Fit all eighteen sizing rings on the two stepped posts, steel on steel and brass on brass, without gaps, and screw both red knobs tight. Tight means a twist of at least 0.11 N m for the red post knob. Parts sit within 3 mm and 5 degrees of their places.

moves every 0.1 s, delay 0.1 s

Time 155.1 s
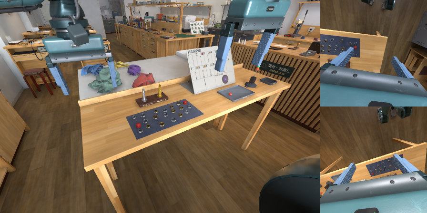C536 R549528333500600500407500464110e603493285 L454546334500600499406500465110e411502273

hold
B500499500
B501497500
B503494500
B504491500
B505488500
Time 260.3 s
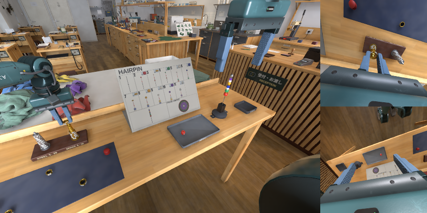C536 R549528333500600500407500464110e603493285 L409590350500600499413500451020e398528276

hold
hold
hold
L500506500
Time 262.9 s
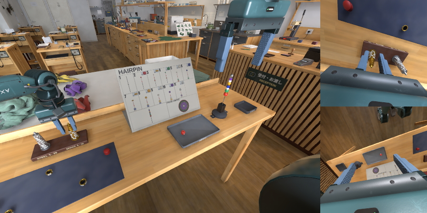C536 R549528333500600500407500464110e603493285 L412599344500600500413500451028e394531274

L526509458
L526514459
L526517459
L526517460
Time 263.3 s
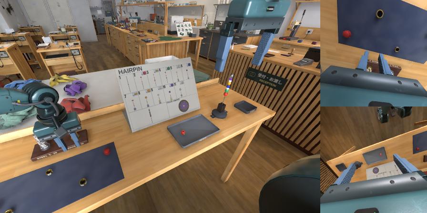C536 R549528333500600500407500464110e603493285 L423603327499600500413500451028e386526265

L525517461e494499492
L524516464e496500495
L521516469e498502498
L515516478e499504500
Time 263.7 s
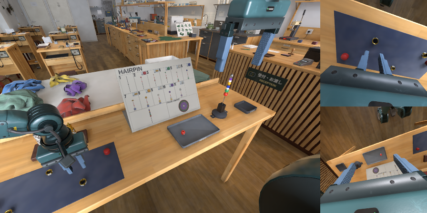C536 R549528333500600500407500464110e602493285 L433609311500600500413500451028e383526261

L507515488e499506501
L503511495e500505502
Le500502501
hold
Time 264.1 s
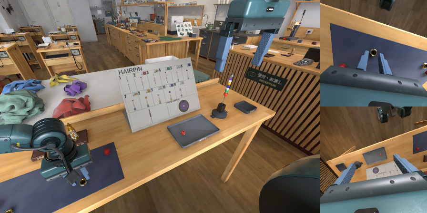C536 R549529333500600500407500464110e603493285 L436615306500600500413500451028e383528261

hold
hold
L500506500
L500512500
L500512500
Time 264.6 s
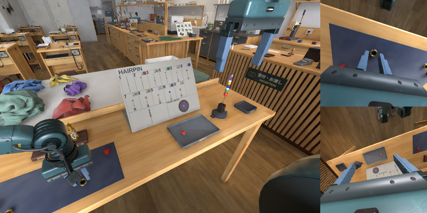C536 R549529333500600500407500464110e603493285 L436616306500600500413500451028e383529262

L499508500
hold
hold
L500500500
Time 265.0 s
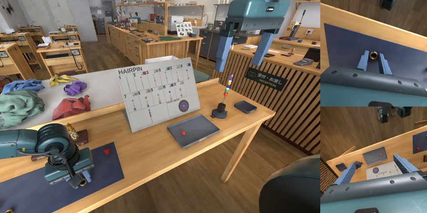C536 R549529333500600500407500464110e603493285 L436619306500600500413500451028e383531262

hold
L500500500500500500486
hold
hold
hold
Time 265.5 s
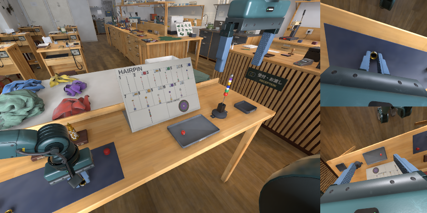C536 R549529333500600500407500464110e603493285 L436619306500600500413500451020e383531262

L500499500
L500492500500500500492
L499484502
L495475508
L490471516
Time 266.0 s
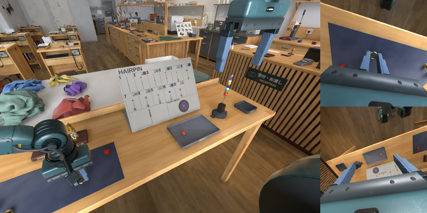C536 R549529333500600500407500464110e603493285 L435615306500600500413500451019e383529262

L483471526
L479474534e505491503
L476477538e507492506
L476477539
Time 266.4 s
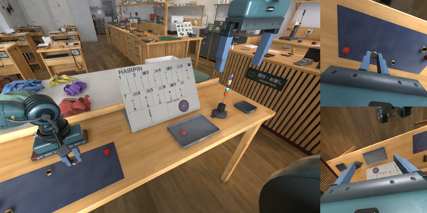C536 R549528333500600500407500464110e603493285 L428603318500600500413500451019e384525261

L476477539
L476478539
L475481540
L475485539
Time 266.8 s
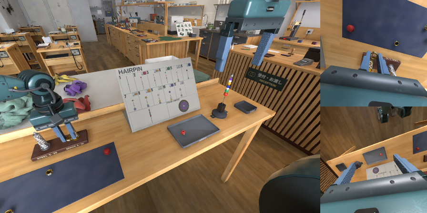C536 R549528333500600500407500464110e603493285 L418594335500600499413500451019e388524266

L477490537
L480495532
L485499524
L490500516
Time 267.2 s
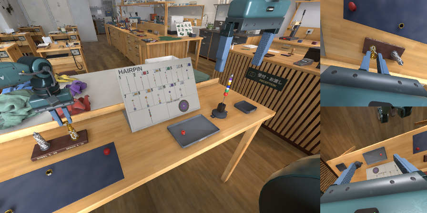C536 R549528333500600500407500464110e603493285 L409590349500600499413500451019e396527274

L495501508
hold
hold
hold
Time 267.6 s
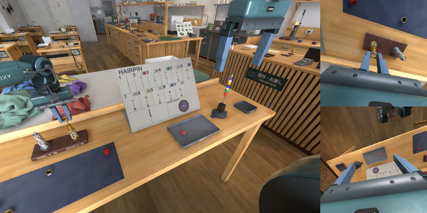C536 R549528333500600500407500464110e603493285 L408590352500600500413500451019e400529278

L500505500
L500511500
L500519500
L499522500
L499520500
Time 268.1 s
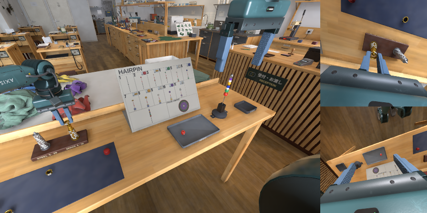C536 R549528333500600500407500464110e603493285 L408595352500600500413500451019e400531278

L500515500
L500510500
L500506500
L500503500
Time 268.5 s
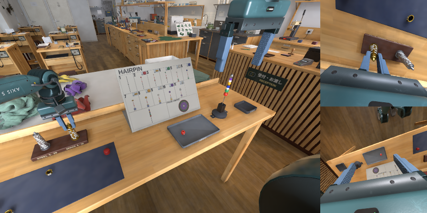C536 R549528333500600500407500464110e603493285 L407601352500600500413500451019e400535278

hold
hold
hold
L500500500500500500510
L500500500500500500508
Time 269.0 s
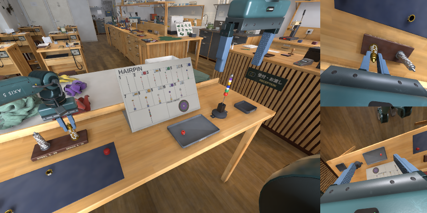C536 R549528333500600500407500464110e603493285 L407602352500600500413500451019e400535278

hold
hold
L500496499
L500489499
L504485492
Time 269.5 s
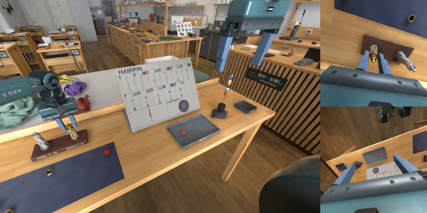C536 R549528333500600500407500464110e603493285 L408602352500600500413500451027e400535278

L512487480e484483485
L516492466e476480476
L515498455e471483469
L505505450e468490464
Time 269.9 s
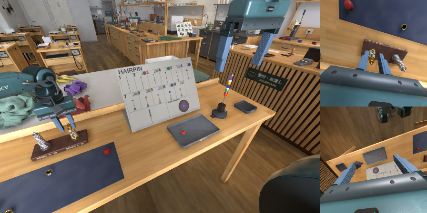C536 R549528333500600500407500464110e602493285 L411596345500600500413500451027e393528272

L492511449e468496461
L483514449e469500458
L479515449e471503455
L478515450e475505455
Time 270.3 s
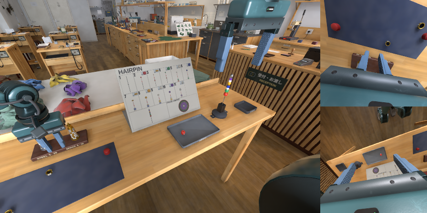C536 R549529333500600500407500464110e603493285 L409600324499600501413500451027e380526256

L478515450e478508454
L479514450e481509452
L479515450e484511450
L480515454e488512452
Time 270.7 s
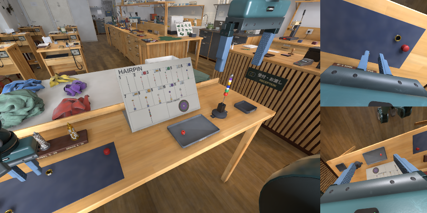C536 R549528333499600500407500464110e603493285 L400606303500600501413500451027e370529237

L483514460
L487514471e495515468
L492514484e497514482
L497512493
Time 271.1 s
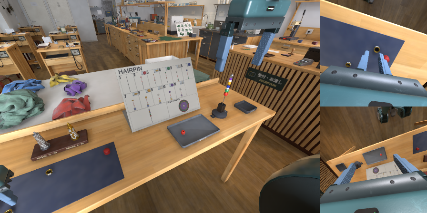C536 R549528333499600500407500464110e603493285 L393611286500600501413500451027e366534219

hold
L500501500
hold
hold
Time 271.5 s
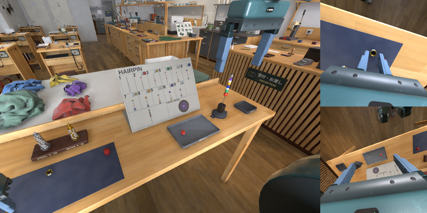C536 R549529333500600500407500464110e603493285 L392615285500600500413500451027e366537217

L500506501
L500512501
L500512500
L500507500
L500503500500500499500
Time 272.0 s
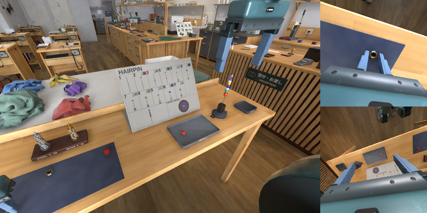C536 R549529333500600500407500464110e603493285 L392618285500600500413500451027e366538219

hold
hold
hold
L500500500500500500486
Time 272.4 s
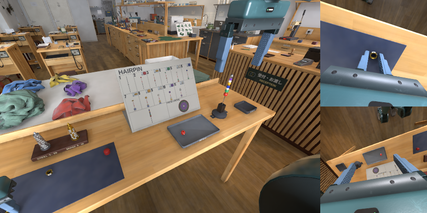C536 R549529333500600500407500464110e603493285 L392619285501600500413500451027e366538219

hold
hold
hold
L500496500
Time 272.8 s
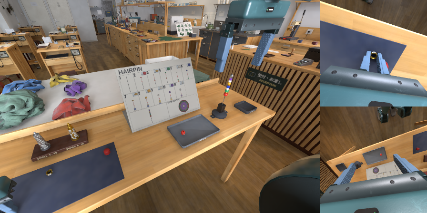C536 R549529333500600500407500464110e603493285 L392619285501600500413500451019e366538219

L500489501
L502480507500500500492
L505472516
L508471528
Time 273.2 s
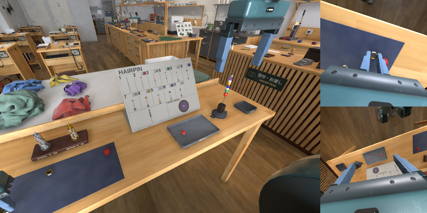C536 R549529333500600500407500464110e603493285 L392613287501600500413501451019e366537219

L511476540e507483539
L513480547
L513482548
L514482548
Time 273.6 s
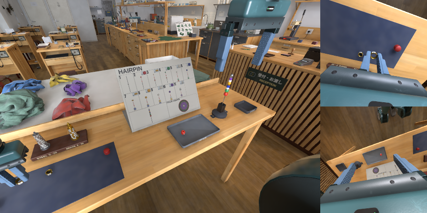C536 R549528333500600500407500464110e602493285 L397603303501600499413500451019e369530233

L514482548501500501500
L514482549
L513482548
L512483548
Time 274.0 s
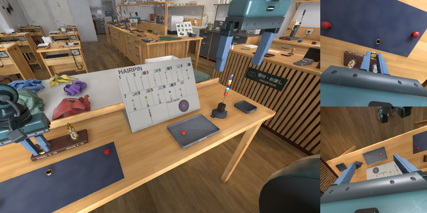C536 R549528333500600500407500464110e602493285 L403596323500600500413500451019e377527252

L511484550e532496541
L508489547
L503494543
L500499534
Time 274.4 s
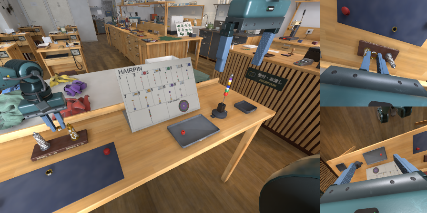C536 R549528333500600500407500464110e602493285 L408590343500600499413500451019e390526268

L498500524
L498500514
hold
hold
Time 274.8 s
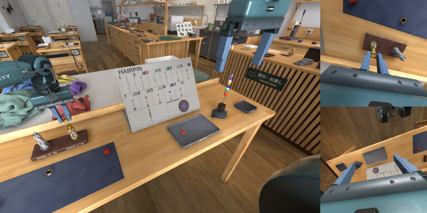C536 R549528333500600500407500464110e602493285 L408590352500600500413500451019e400530277

hold
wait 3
L499500500
hold
hold
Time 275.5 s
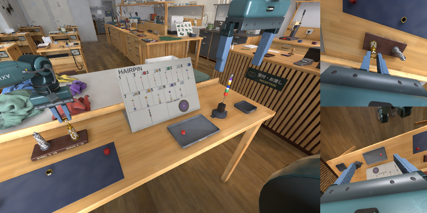C536 R549528333500600500407500464110e603493285 L407590352500600500413500451019e400530277

hold
L501509500
L501517500
L500521500
L500519500
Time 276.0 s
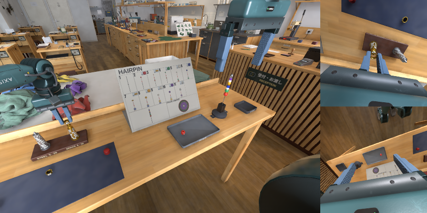C536 R549528333500600500407500464110e602493285 L407594352500600500413500451019e400531278

L500515500
L500509500
L500505500
hold
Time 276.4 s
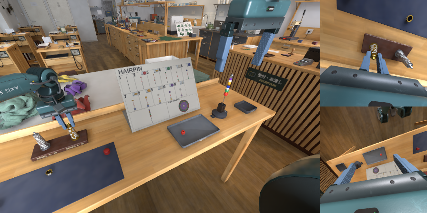C536 R549528333500600500407500464110e603493285 L407600352500600500413500451019e399534278

hold
L500500499500500500510
L500500499500500500508
hold
